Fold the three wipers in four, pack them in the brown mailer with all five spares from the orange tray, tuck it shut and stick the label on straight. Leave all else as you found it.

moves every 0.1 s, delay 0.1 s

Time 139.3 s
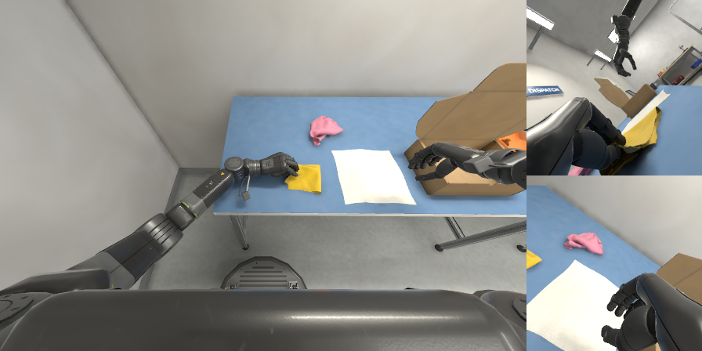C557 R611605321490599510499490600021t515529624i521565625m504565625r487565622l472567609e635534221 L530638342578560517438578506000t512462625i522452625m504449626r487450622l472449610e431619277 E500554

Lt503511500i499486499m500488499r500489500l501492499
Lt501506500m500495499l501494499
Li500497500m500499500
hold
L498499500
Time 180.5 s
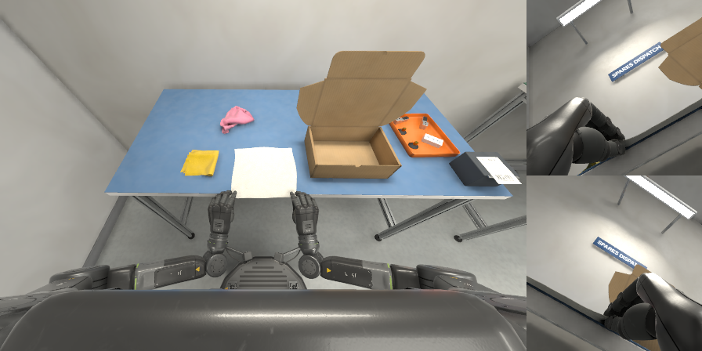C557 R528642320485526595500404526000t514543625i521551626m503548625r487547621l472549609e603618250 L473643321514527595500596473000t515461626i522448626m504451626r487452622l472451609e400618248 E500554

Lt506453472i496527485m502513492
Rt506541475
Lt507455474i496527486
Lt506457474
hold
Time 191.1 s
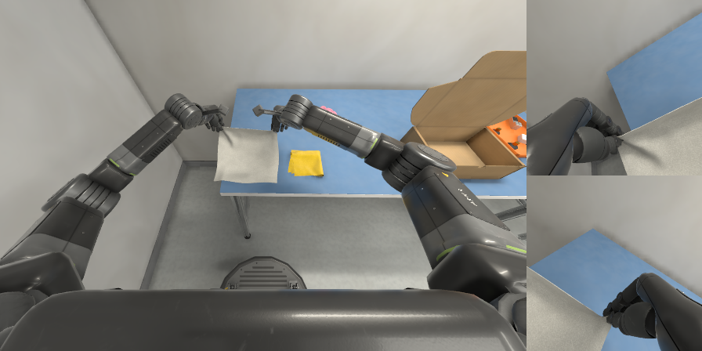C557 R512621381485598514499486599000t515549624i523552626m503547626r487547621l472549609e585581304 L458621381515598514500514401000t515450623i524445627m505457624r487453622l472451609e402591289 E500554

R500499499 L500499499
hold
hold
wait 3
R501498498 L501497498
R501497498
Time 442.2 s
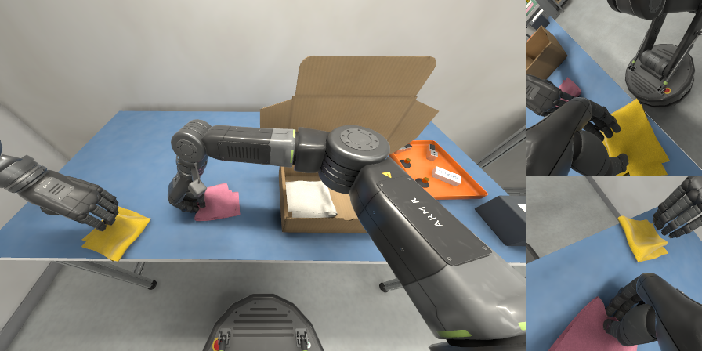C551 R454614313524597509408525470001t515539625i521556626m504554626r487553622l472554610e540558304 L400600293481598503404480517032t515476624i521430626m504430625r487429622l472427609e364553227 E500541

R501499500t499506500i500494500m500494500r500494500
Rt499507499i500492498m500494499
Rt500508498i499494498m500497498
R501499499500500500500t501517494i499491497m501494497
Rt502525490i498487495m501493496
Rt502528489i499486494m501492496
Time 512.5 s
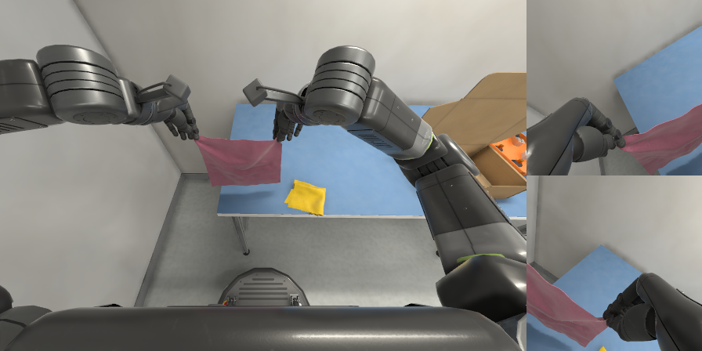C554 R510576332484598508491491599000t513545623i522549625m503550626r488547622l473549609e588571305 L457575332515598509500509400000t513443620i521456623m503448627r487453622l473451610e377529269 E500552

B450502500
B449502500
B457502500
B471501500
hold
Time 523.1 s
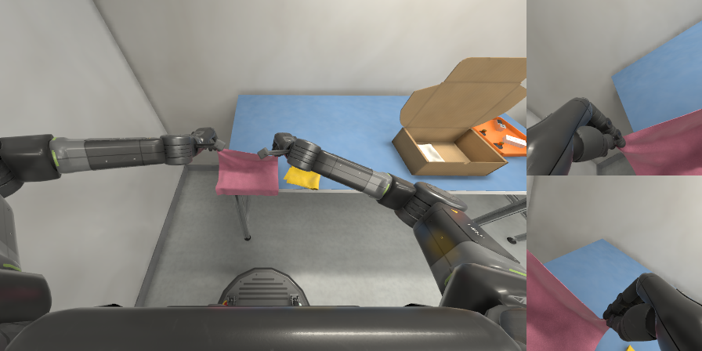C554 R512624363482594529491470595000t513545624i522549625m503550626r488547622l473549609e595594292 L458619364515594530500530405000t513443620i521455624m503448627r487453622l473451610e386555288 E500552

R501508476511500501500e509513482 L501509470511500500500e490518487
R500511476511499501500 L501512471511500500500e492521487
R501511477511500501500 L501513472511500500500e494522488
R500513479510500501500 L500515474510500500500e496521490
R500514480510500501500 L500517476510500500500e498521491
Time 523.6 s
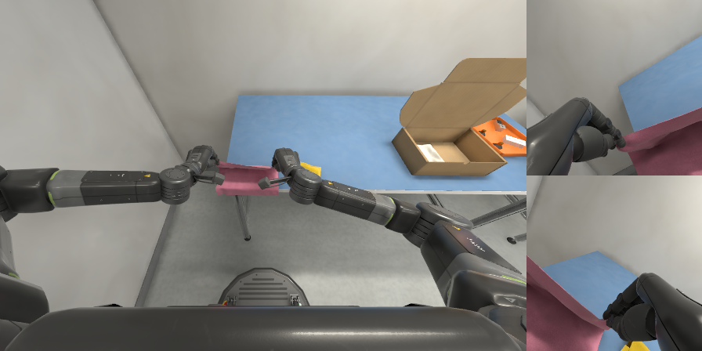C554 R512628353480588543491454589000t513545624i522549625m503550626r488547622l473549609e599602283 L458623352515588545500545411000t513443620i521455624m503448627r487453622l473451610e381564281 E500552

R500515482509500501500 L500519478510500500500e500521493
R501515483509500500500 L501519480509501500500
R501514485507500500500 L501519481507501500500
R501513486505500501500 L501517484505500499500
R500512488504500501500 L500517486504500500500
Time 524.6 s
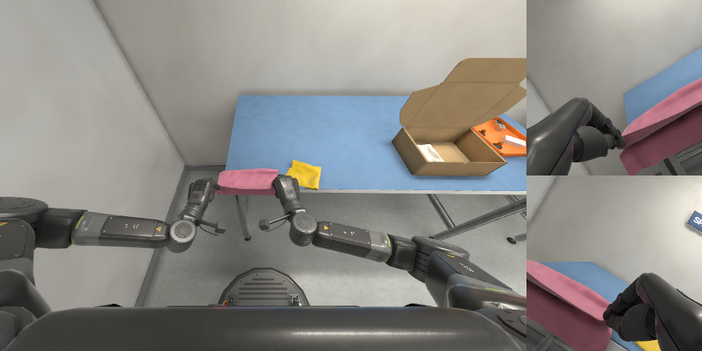C554 R512640339479576562493436576000t513545624i522549625m503550626r488547622l473549609e600613268 L458640335515576563500564423000t513443620i521455623m503448627r487453622l473451610e382581276 E500552

L500500500
hold
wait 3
L500499501
hold
R501500500
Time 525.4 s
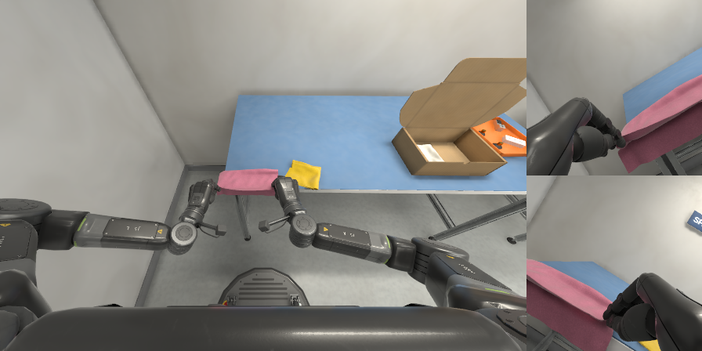C554 R512641339479576562493436576000t513545624i522549625m503550626r488547622l473549609e600613268 L458641334515576564500564423000t513443620i521455623m503448627r487453622l473451610e383582276 E500552

hold
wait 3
R500495504499500500500 L501494503499500500500
R500491508498500500500 L501488507497500500500e498489504
R500487512497500500500 L501482511496500500500e497484505
R501487513495500500500 L500481514495500500500
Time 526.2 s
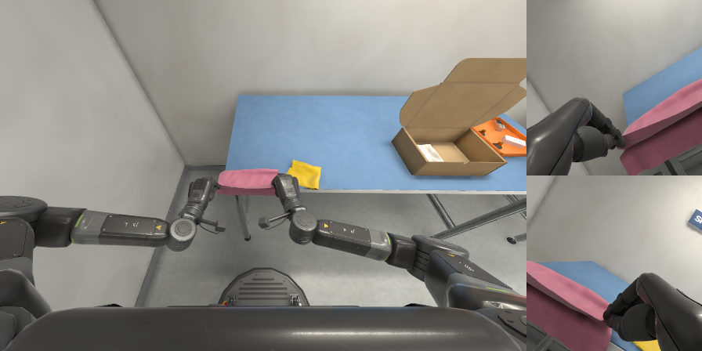C554 R512639341479577560493437577000t513545624i522549625m503550626r488547622l473549609e600612269 L458639336515577562500563422000t513443620i521456623m503448627r487453622l473451610e382580277 E500552

R501485515494500500500 L501480516494500500500
R501484516493500499500e500487519 L501478519493500500500
R500482519492500499500e499484522 L501477521492500500500
R501482520491500499500e498483523 L500477523491500500500
R501483522490500499500e497483523 L500479526490500501500
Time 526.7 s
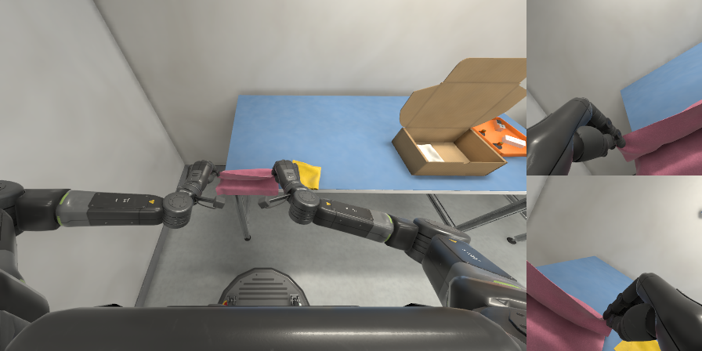C554 R512633347480583552492445583000t513545624i522549625m503550626r488547622l473549609e600607277 L458630344515583554500554416000t513443620i521456623m503448627r487453622l473451610e381571279 E500552

R501485522489500499500e496482523 L501481528489500501500
R500485524489500499500e494480523 L501482531489500500500
R501486526489500499500 L501484532488500500500
R501488527488500499500 L501488533488500500500
R501492527488500499500 L501492532489500500500e516478519
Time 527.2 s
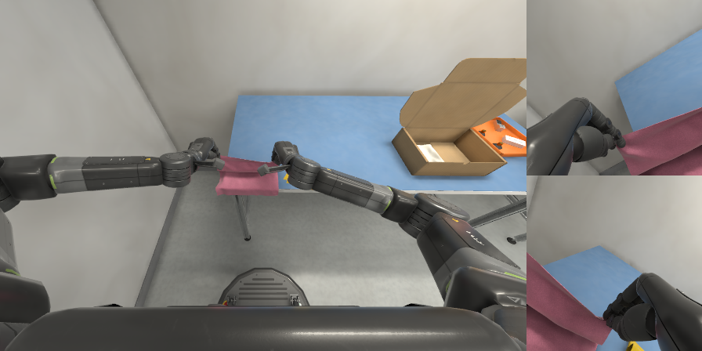C554 R512626360482592535491463593000t514545624i522549625m503550626r488547622l473549609e597598288 L458621359515592535500536407000t513443620i521455623m503448627r487453622l473451610e383560285 E500552

R500495527489500499500 L500496532489500500500
R501498525491500499500 L500499531490500500500
R500499524492500499500 L500501530492500500500
R501500523493500500500 L501503527494500501500
R500501522495500500500 L501502525495500501500
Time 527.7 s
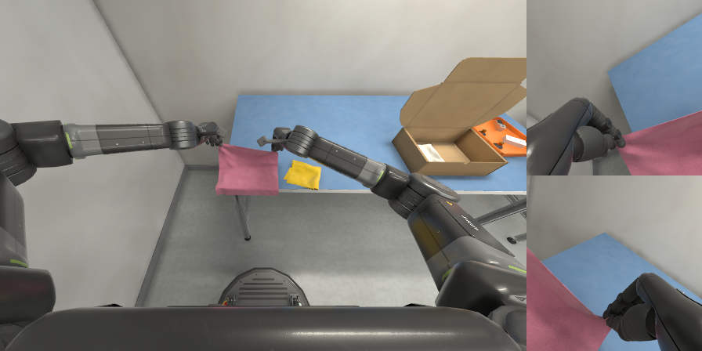C554 R512625371483597519491479597000t514545623i522549625m503550626r488547622l473549609e591591297 L458621373516597520500521402000t513443620i521455623m503448627r487453622l473451610e391551293 E500552

R501501521497500500500e489491510 L501501522497500500500
R501501519 L500501520498500500500
R501500515499500500500 L500501516e513498509
R500500508 L500501509e509498506
L501499503
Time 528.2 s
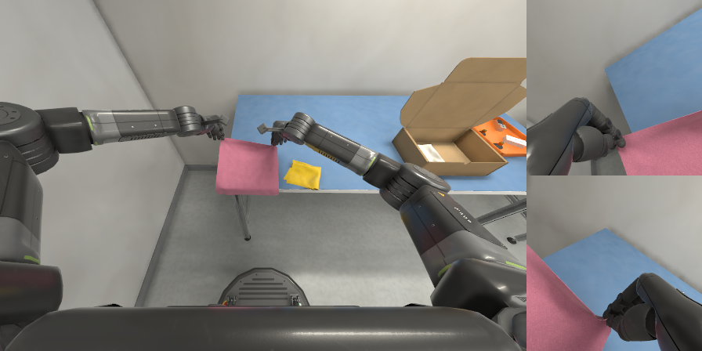C554 R512626381483598513490485598000t514545623i522549625m503550626r488547622l473549609e586587301 L458623384515598514499515401000t513442620i521456623m503448627r487453622l473451610e399550299 E500552

hold
hold
R501499499
L500499499
hold
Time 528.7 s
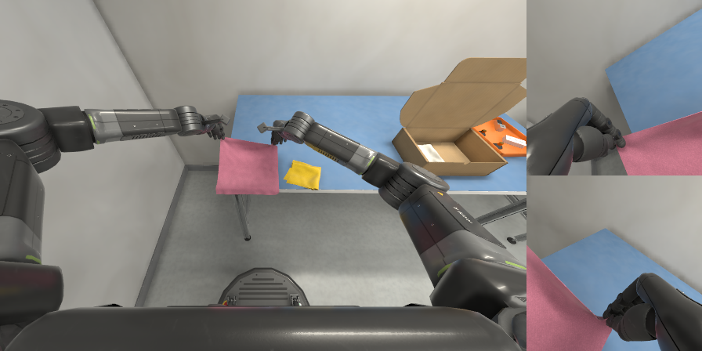C554 R512626382483598513491485598000t514545623i522549625m503550626r488547622l473549609e585587302 L458623385515598515500515401000t513442620i521455623m503448627r487453622l473451610e400549300 E500552

L500499498
hold
hold
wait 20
R500498494501500500500 L500497493
R500497489502500500500 L500496488501500500500
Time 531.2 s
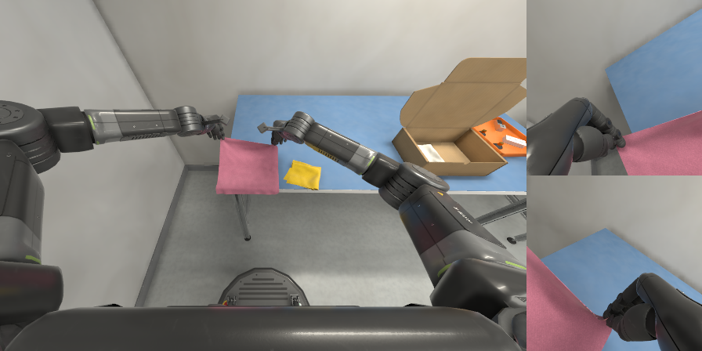C554 R512626382483598513491485598000t514545624i522549625m503550626r488547622l473549609e585587301 L458623385515598515500515401000t513442620i521455623m503448627r487453622l473451610e400549300 E500552

R501496484502500500500 L500494483502499500500
R501496481503500500500 L500494481503499500500
R501496480503500500500 L500494478503500500500
R500496479504500500500 L500495477504501500500
R501495479505500500500 L500494475505500500500
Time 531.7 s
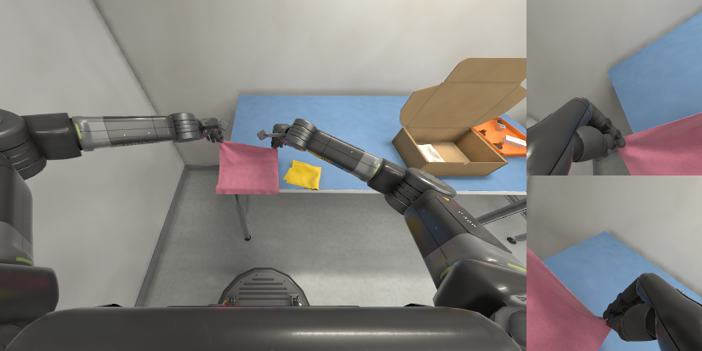C554 R512625375483597517490481598000t514545624i522549625m503550626r488547622l473549609e589589299 L458621377515597518500519402000t513442620i521455623m503448627r487453622l473451610e394550296 E500552

R500495477506500500500 L500494474506500500500e485503487
R501496476507500501500 L500494472507500500500
R500498475508500501500e512508488 L500496472508500500500
R501502475509500501500 L500501470509500500500
R500504475510500501500 L500505470510500500500
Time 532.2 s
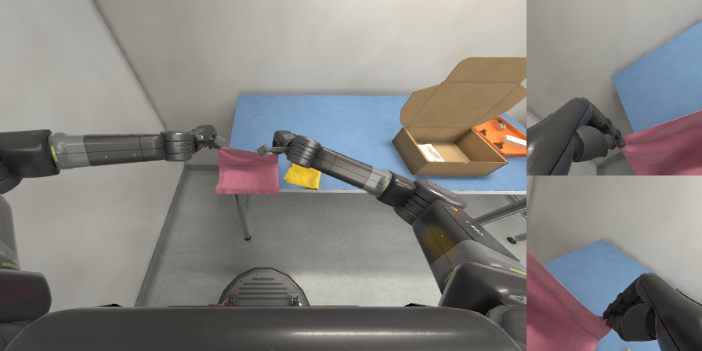C554 R512623364483594528491470595000t514545624i522549625m503550626r488547622l473549609e595593293 L457618365515595529500529404000t513442620i521455624m503448627r487453622l473451610e386553289 E500552

R500509475511500501500 L500510470511500500500
R500510475511500501500 L500512470511500500500e491520487
R500512476510500501500 L501513471510500500500
R501513478510500501500 L501514473510500500500
R500514479510500501500 L501516476510500499500
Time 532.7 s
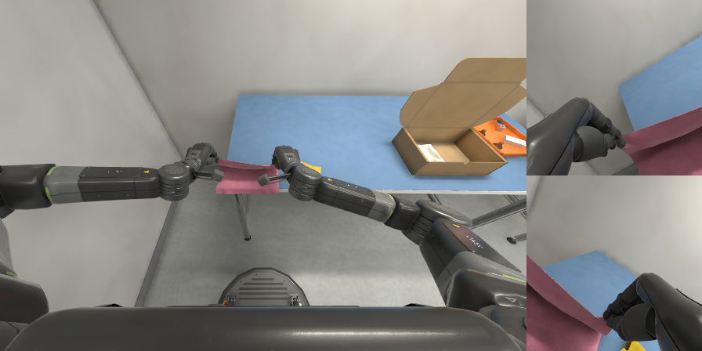C554 R512626354481588543491455589000t513545624i522549625m503550626r488547622l473549609e599601284 L457622353515589544500544410000t513442620i521455623m503448627r487453622l473451610e381562282 E500552

R500515480510500501500 L500519477510500500500
R500515482509500501500e503512483 L500519479509500500500
R501515483507500501500 L501520480507500500500
R501514485506500500500 L501519483506500500500e503515498
R500513485504500500500 L501518484504501500500
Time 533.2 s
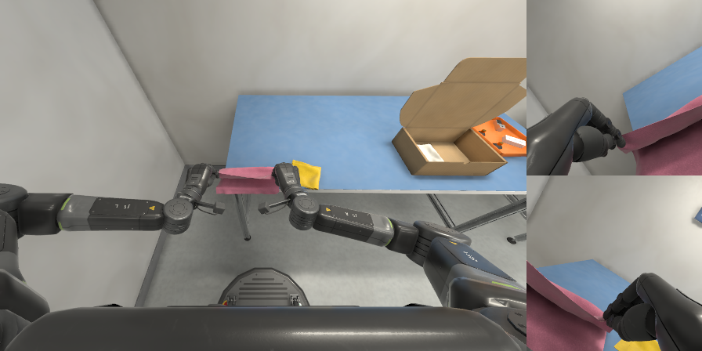C554 R512634345480580557492440580000t513545623i522549625m503551626r488547622l473549609e600608275 L457631341515580558500559419000t513442620i521455623m503448627r487453622l473451610e381574278 E500552

R500512487504500500500 L501516486503501500500
R500511488 L500515488503500500500
R501509490502500501500 L500514490
R500507492 L500512491
R501505495501500500500 L501507494
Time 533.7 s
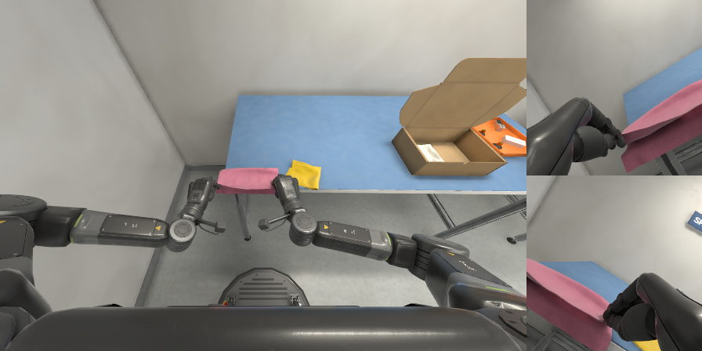C554 R512640339479576562492436577000t513545623i522549625m503550626r488547622l473549609e600612269 L458640335515576563500564423000t513442620i521455623m503448627r487453622l473451610e382580277 E500552

L500502498501500500500
hold
hold
hold
hold
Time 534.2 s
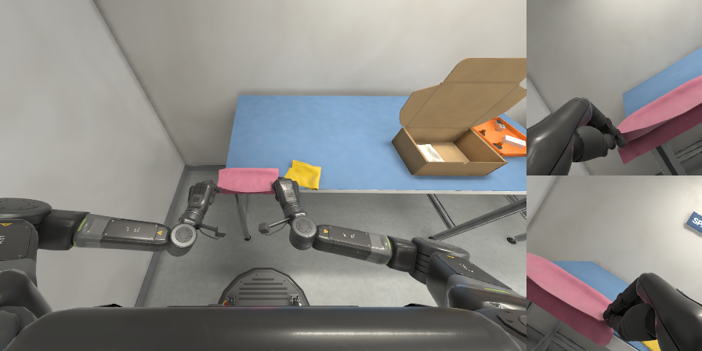C554 R512641338480576562492435576000t513546623i522549625m503551626r488547622l473549609e600613268 L457642334515576564500564423000t513442620i521456623m503448627r487453622l473451610e383581276 E500552

hold
L501499501
hold
hold
hold
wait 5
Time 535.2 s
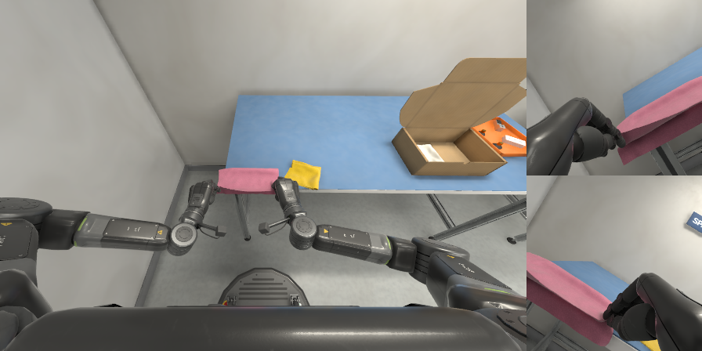C554 R512641338479576562492435576000t513546623i522549625m503552627r488547622l473549609e600613268 L458641334515576564500564423000t513442620i521456623m503448627r487453622l473451610e383581276 E500552

hold
hold
hold
hold
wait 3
R500500498 L500501498
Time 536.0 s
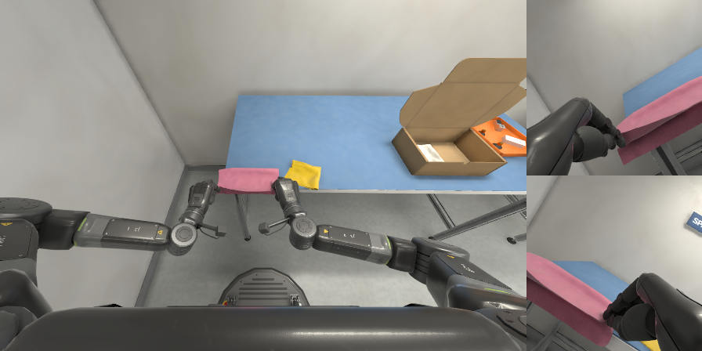C554 R512641338479576562492435576000t513546623i522549625m503552627r488547622l473549609e600613268 L458641334515576564500564423000t513442620i521456623m503448627r487453622l473451610e383581276 E500552

R500501497 L500502497
R500501496 L500503495
R501501496 L501502495
R501502495500500501500 L501502495
R500502496 L501502496
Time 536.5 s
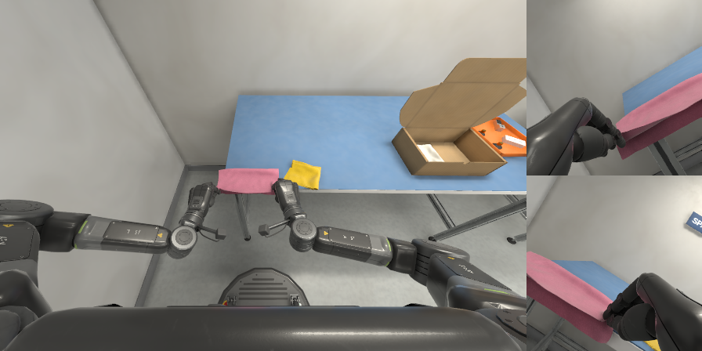C554 R512642336479576562492435576000t513546623i522549625m503551627r488547622l473549609e601613268 L458643332515576564500564423000t513442620i521456623m503448627r487453622l473451610e383582276 E500552

R500501497
R500499499
hold
hold
Ri495475487 Lm503515493
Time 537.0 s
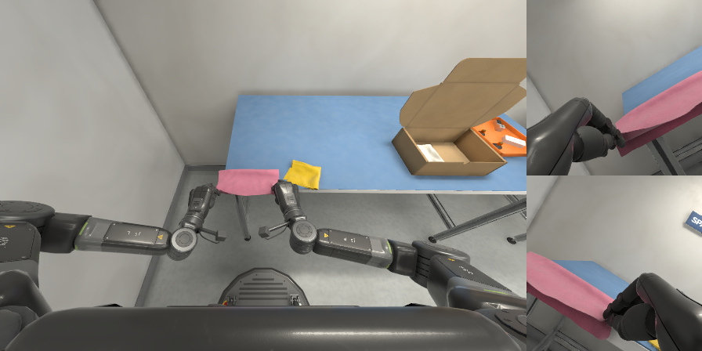C554 R512642335479575562493435576000t514547623i523550626m503552627r488547622l473549609e601613267 L458643331515576564500564424000t513442620i521456623m503448627r487453622l473451610e383583276 E500552

Rt506531481i496478489m502487493r500502500l499502500 Lt507477486i497515492m502514493r500498500l499498500
Rt503511493i498492495m501498496r499508500l499506500 Lt505498498i499501499m502503497r500492500l497492500
Rt501489500i499508499m501510499r500514500l499513500 Lt503522504i501486502m501491498r500486500l499485500
Rt501482502i499513500m500513500l500515500 Lt501528504i500481502m499489499
Rt502480503i498514500m501511500r500509500l501510500 Lt502533505i501479502m500490500r500491500l501492500
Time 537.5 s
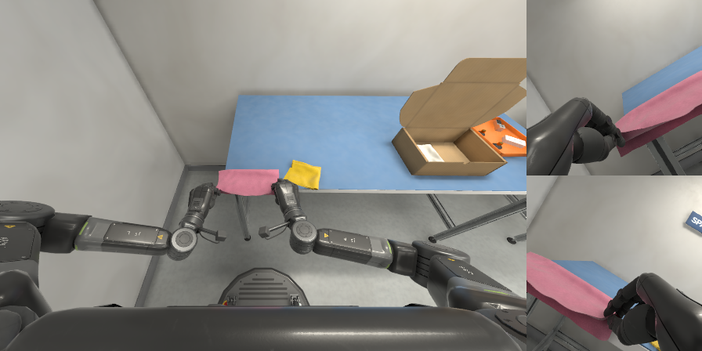C554 R512642335479575562493435576000t513543622i522555625m504558625r487557622l472558609e601613267 L458643331515576564500564423000t513443618i521455622m503446625r487443622l471440610e383583276 E500552

Ri499509500m500505499r500506500l501506500 Lt503538507i501475504m500491501r500494500l501495500
Rt500497500i500502500m500500499 Lt504543509i501470506
Rt500501500i500499500 Lt505547510i500466507
Lt507549511i500463508
Lt508552511i499460508
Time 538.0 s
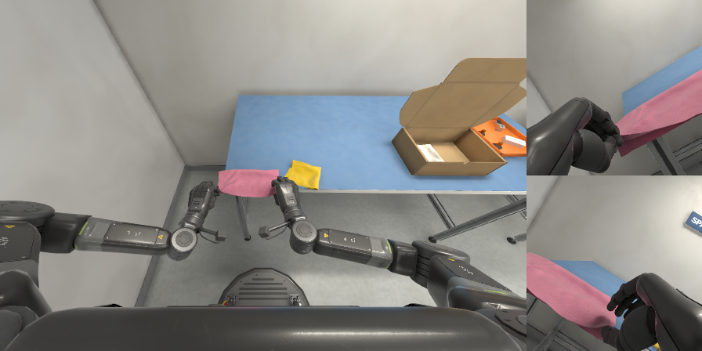C554 R512642335479575562493435576021t515528624i521565625m504564625r488565622l473567609e601613267 L458643331515576564500564423000t513446614i520454617m503444623r487435622l472433610e383583276 E500552

Lt510555510i498459508
Lt512556510i498457508
Lt514556510i498456508
Lt504510501i500492502m501498500
Lt493479500i502517501m501499500
Lt491475500i502521500
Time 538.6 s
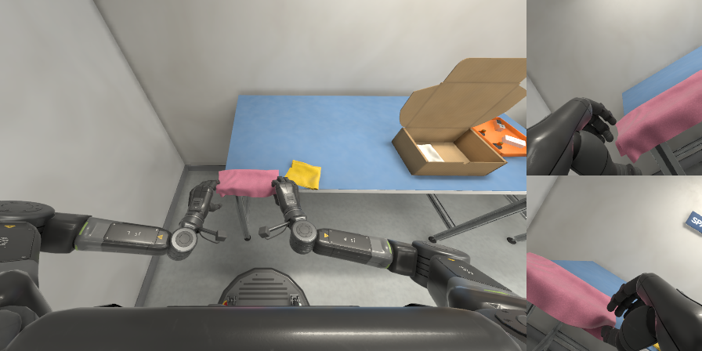C554 R512642335479575562493435576020t515529624i521564625m504564625r488565622l473567609e601613267 L458643331515576564500564423057t524497625i519414626m503436625r487435622l472433610e383583276 E500552

Lt495484499i501514499
hold
Lt499497499
hold
hold
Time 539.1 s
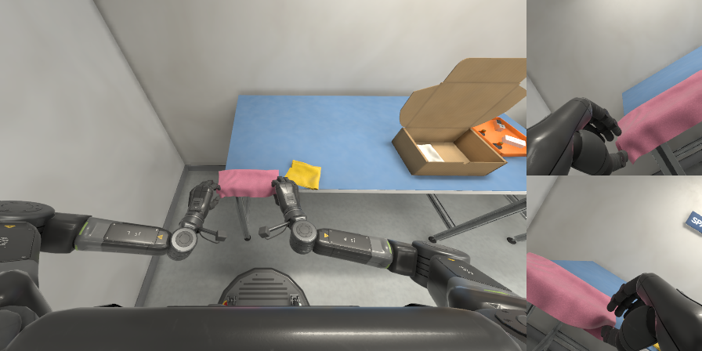C554 R512642335479575562493435576020t515529624i521564625m504564625r488565622l473567609e601613267 L458643331515576564500564423021t515471625i521435626m504436625r487435622l472433610e383583276 E500552

R503500497t500498500i500502500m500502500r500502500l500502500 L498499497500502500500t500502500i500498500m500498500r500498500l500498500
R506500493t500497500i500503500m500503500r500503500l500503500 L495499494500503500500t500503500m500497500l500497500
R508500489t500496500i500505500m500505500r500504500l500504500 L491499492500505501500t500505500i500496500m500496500r500496500l500495500e490490492
R508499487499499499500i500503500r500503500l500503500 L489499492500506501500m500497500e489488491
R509498486 L488497493501507501500t500502500
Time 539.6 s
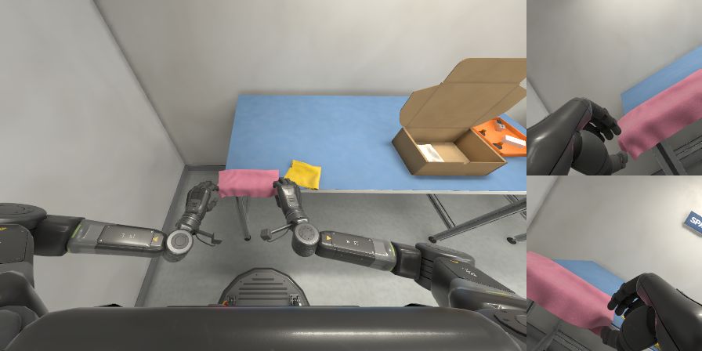C554 R513642333479575562493435576025t515527624i521567625m504567625r488567622l473569609e602613265 L456643330517576563498564424024t515473624i521434626m504433625r487433622l472431610e381581273 E500552

R509495487500500500500 L488494493501507501500
R509492487e510494494 L487491494502508501500
R508490488 L487490495503508501500e484488475
R506489490 L489490496503507501500e486490476
R504491492 L491491497503506501500
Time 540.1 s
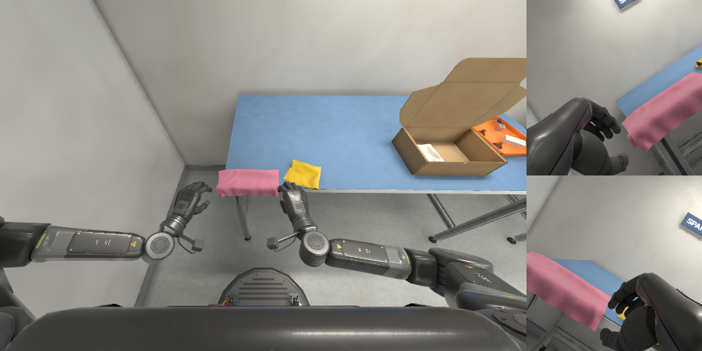C554 R518640327479576562492436576029t515525624i521569625m504570625r487570622l472571609e608611262 L450640326524574563486566426030t515476624i521431626m504431625r487430622l472428610e374574265 E500552

R503494495 L495493499502504501500
hold
hold
hold
hold
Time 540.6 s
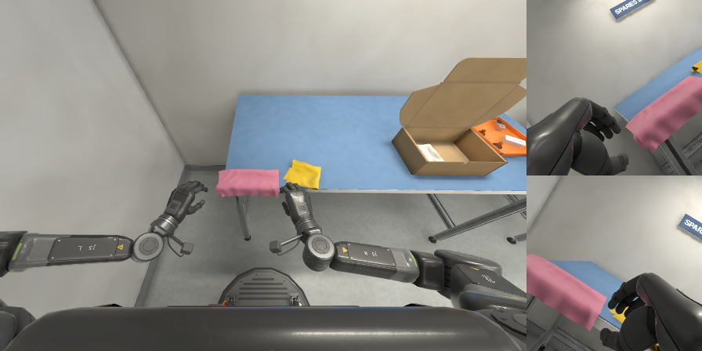C554 R519637324479576562492436576029t515525624i521569625m504570625r487570622l472571609e609610261 L447638325526573563481568429030t515476624i521431626m504431625r487430622l472428610e371571260 E500552

hold
Le499503495
Le498507489
Le497509485
Le498509485
Le498508486
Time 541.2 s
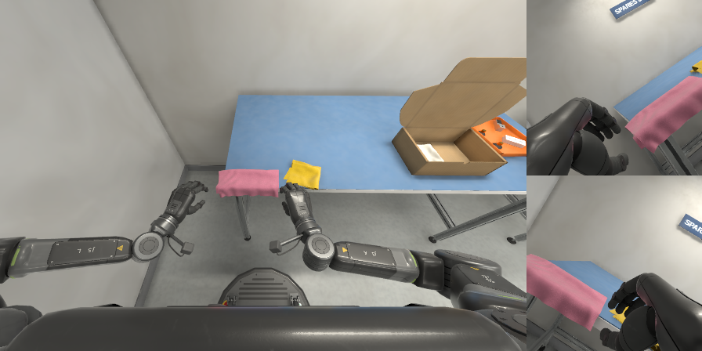C554 R519637324479576562492436576029t515525624i521569625m504570625r487570622l472571609e609610261 L447638326526573563481568429030t515476624i521431626m504431625r487430622l472428610e370574257 E500552

Le499508487
Le499509487
R501499501t500497500i500503500m500502500r500503500l500503500 L500499501t500502500i500497500m500498500r500498500l500498500e499507488
R504497501498500500500t500491500i500508500m500508500r500508500l500509500 L499499500498501502500t500508500i500492500m500492500r500492500l500492500e498501491
R508494501497500500500t500486500i500513500m500513500r500513500l500513500 L497499500497503504500t500510500i500490499m500490500r500490500l500491500
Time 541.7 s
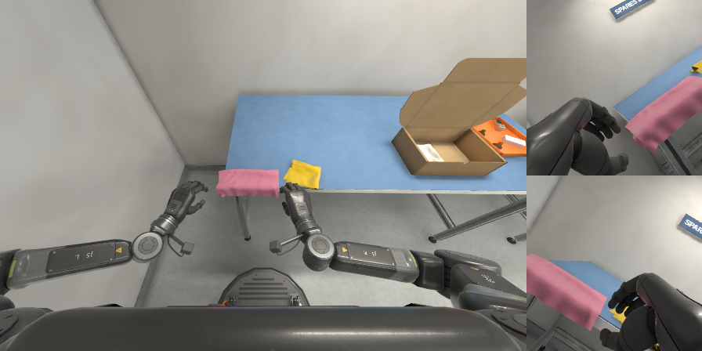C554 R519637324479576562492436576031t515524624i521570625m504570625r487570622l472572609e609610261 L447638326526573563481568429030t515476624i521431626m504431625r487430622l472428610e370578251 E500552

R511492501496501499500t500483500i500516500m500516500r500515500l501513500 L497500500496504505500
R512492501496501499500t500483500i500517500m500517500r500517500l501512498 L496500501495504505500i500497500
R512491501496501500500t500483500i500515500m500517500r500516500l500511496 L496500500495505506500
R513491501496501500500t500483499i500517499m500517500r500514500l499513494 L495499500495506506500
R514491501495501499500t500488498i500512499m500513500r500513500l499512495 L496499500495507506500
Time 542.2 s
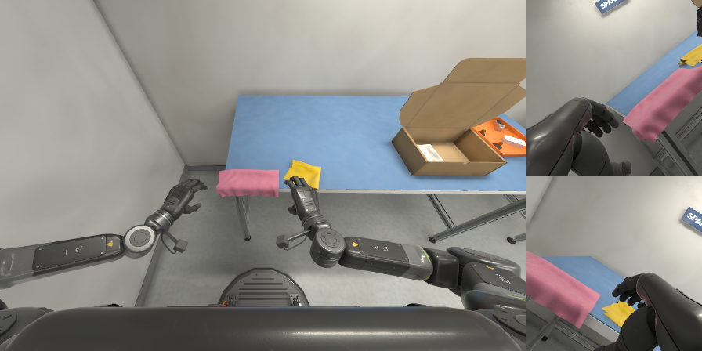C554 R524634324480580557493441580084t515497625i521596626m504597625r487596622l473592608e613606261 L445639325523580555470560426050t515486624i521421626m504421625r487420622l472419610e368574249 E500552

R514491501495501499500m500507500r500508500 L495499500495507506500
R515491501495501499500l499506497 L495500500495508506500
R515490501495501500500t500499500 L495500500495509506500
R515490502494501500500 L495500501495510506500
R516490502494501499500 L494500501495510506500
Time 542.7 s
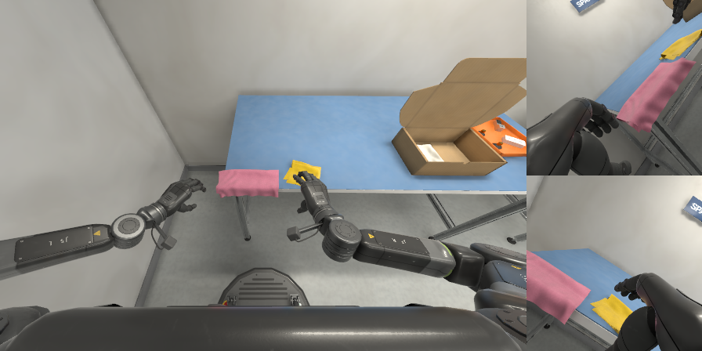C554 R531629324482585550494448585096t515488623i521605624m504606625r487607622l472604602e618600261 L442639325522587545454550426050t515486624i521421626m504421625r487420622l472419610e367569247 E500552

R516490502494501499500 L494501502496511506500
R516491502494501499500e511481502 L495501502496512505500
R516491503494502499500e512480503 L495501502496513504500
R517491503494502499500e511481500 L495500503496514502500
R517492503494501500500e511482496 L495501503497514501500
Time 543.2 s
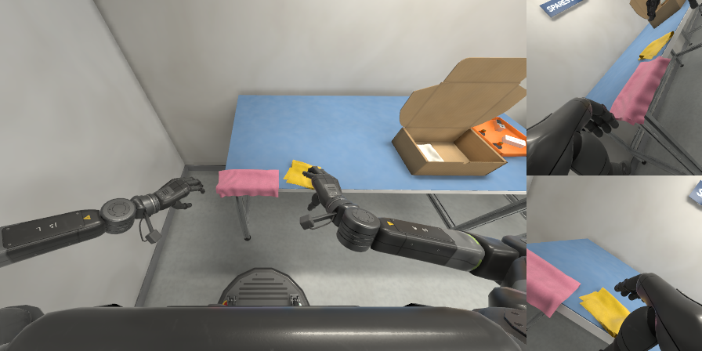C554 R539625325484590542495457590096t515488623i521605624m504606625r487607622l472604602e624591262 L440640325522591534436540434050t515486624i521421626m504421625r487420622l472419610e366565247 E500552

R516492503494501500500e510482497 L495502503497514500500
R516492504494501499500 L496502505497515499500
R516492504495501499500 L497501507497515498500
R517494505494501499500 L497501507498515496500
R516495505494501499500 L497501507499514494500
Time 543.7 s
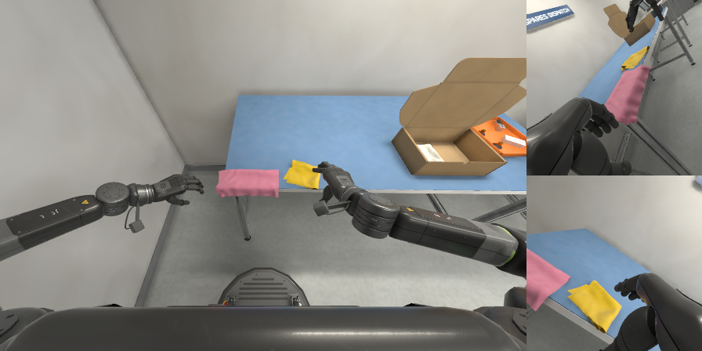C554 R547622326486593533496466594096t515488623i521605624m504606625r487607622l472604602e629582260 L438641327531592523422539451050t515486624i521421626m504421625r487420622l472419610e367570247 E500552

R515494505495501499500 L498502508501513491500
R514495504495501500500 L499502508501512490500
R514496504495501500500 L499503508502511489500
R512496504495501500500 L499502508503509488500
R512496504496501499500 L499502508504507486500
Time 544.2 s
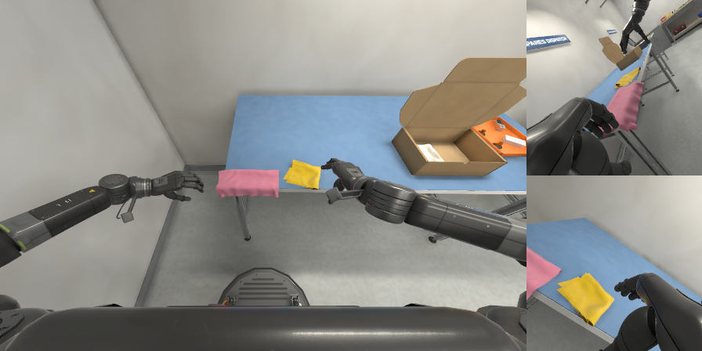C554 R553620328487596525497474597096t515488623i521605624m504606625r487607622l472604602e632575258 L437641330547586517420550467050t515486624i521421626m504421625r487420622l472419610e370579252 E500552

R510496503497501499500 L500502508504506486500
R509497503497501500500 L500502508505504486500
R509497503497501500500 L501503508505503486500
R508498503497501500500 L500503507506502486500
R507498502 L501502506507501486500
